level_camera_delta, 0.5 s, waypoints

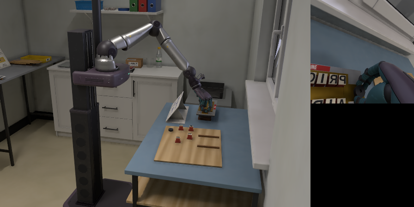R 301 671 1768, 0 100 1, 74 0 -68, 18, tips 15 30 124, 24 63 126, 7 63 125, -10 42 56, -22 42 51. Base. Camera 750, 0 34 94, 100 -1 0

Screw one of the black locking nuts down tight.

R500500501499571500485t504518494i498489496m500491497r500501500l500500500 B500500500
